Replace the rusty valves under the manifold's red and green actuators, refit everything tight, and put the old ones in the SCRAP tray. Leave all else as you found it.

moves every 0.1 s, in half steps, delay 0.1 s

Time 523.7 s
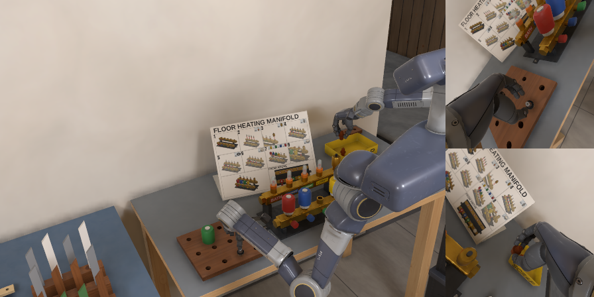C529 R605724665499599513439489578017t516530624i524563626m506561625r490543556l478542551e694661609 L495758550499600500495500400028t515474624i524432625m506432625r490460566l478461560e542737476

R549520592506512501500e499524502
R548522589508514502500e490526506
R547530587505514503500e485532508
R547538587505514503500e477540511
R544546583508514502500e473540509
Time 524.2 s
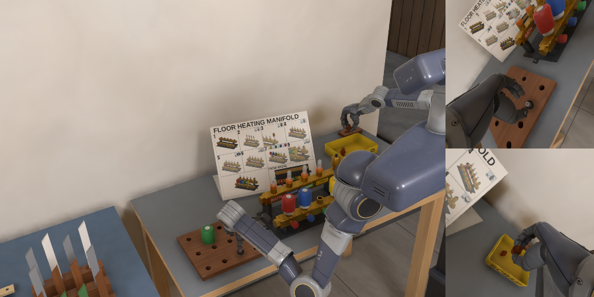C529 R618731691499598517449485585017t516530624i524563626m506561625r490543556l478542551e693668610 L495758550499600500495500400028t515474624i524432625m506432625r490460566l478461560e542737476

R539556576508512502500
R534568563506512501500
R527578546506512501500
R514568527506510501500
R504554511504508502500
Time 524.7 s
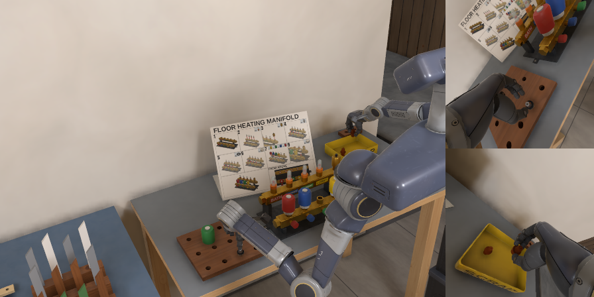C529 R628749708500598522459480589017t516530624i524563626m506561625r490543556l478542551e684681613 L495758550499600500495500400028t515474624i524432625m506432625r490460566l478461560e542737476

R500528500e483514503
R499508497t500509497m501498499
R499496497t500508498i499492498
Ri499493498m500499500
Rt501508498
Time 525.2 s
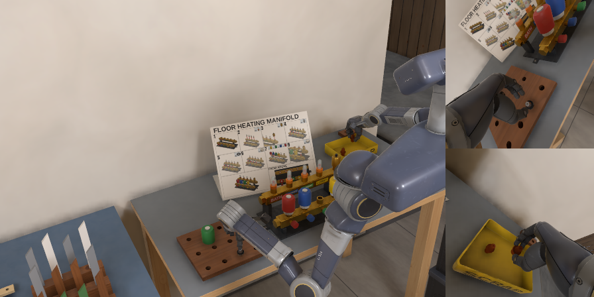C529 R628755709500597523462479590017t515530624i524562626m506562625r490543556l478542551e681686613 L495758550499600500495500400028t515474624i524432625m506432625r490460566l478461560e542737476

hold
L499500497
R498496495
L499500497
hold
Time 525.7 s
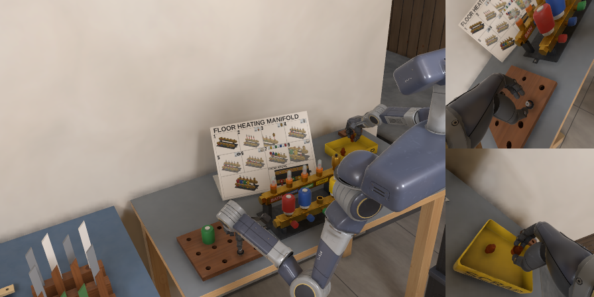C529 R628755709500597523462479590017t514530624i524562626m506562625r490543556l478542551e681685613 L495758550499600500495500400028t515474624i524432625m506432625r490460566l478461560e541737475

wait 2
Lt500504501i499494501m500504498
Lt500516502i497482502m499516486
Lt500528501i495471501m499525467
Rt503508498 Lt500531498i493471497m500517462
Lt500522497i494482496m501507467
